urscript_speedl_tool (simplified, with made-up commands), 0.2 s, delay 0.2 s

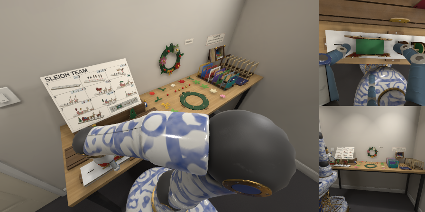R -217 511 240, -14 94 30, 98 9 17, 103, tips 0 -59 146, 52 30 147, -51 29 146. Base. Head -38 42. Camera 613, 0 67 74, 100 0 0

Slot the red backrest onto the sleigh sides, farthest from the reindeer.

speedl(in_tool([0.007, 0.000, -0.006, 0.02, 0.00, -0.04]), a=5)
rq_move(75)
set_thumb([0.000, 0.018, 0.000])
set_index([-0.009, -0.011, 0.000])
set_middle([0.016, -0.008, 0.000])
set_base([0.000, 0.000, 0.00])
set_head([0.00, 0.00])
